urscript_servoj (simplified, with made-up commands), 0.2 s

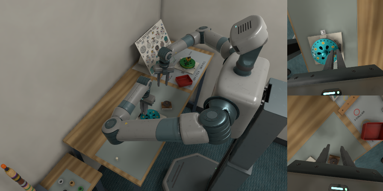R joints 66 50 -80 122 -108 90 123, 494 -241 104, 0 0 -100, -79 -61 0, 45. L joints 68 20 -88 110 68 -92 -2, 497 21 72, 0 0 -100, 100 0 0, 12. Torso joints 835. Base. Camera 85 754 1139, 33 -59 -73, -87 -49 -1
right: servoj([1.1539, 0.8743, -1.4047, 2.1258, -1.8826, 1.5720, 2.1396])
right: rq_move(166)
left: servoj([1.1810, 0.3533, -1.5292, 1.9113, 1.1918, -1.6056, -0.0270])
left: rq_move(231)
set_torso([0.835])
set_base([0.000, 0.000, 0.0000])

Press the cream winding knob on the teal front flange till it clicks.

left: servoj([1.1788, 0.3563, -1.5295, 1.9152, 1.1888, -1.6026, -0.0262])
left: rq_move(202)
set_base([0.000, 0.000, -0.0004])
